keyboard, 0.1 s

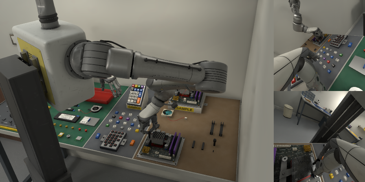R -1 813 976, -1 100 -1, -90 -1 -43, 1, tips 18 38 122, 19 61 123, 7 48 68, -11 46 60. L -215 747 1275, 1 100 0, -76 1 65, 104, tips 9 10 133, 25 -112 135, 7 -113 135, -11 -113 131. Base. Camera 880, -4 51 86, 100 7 0

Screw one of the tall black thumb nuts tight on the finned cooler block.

R> d2 e12 x1
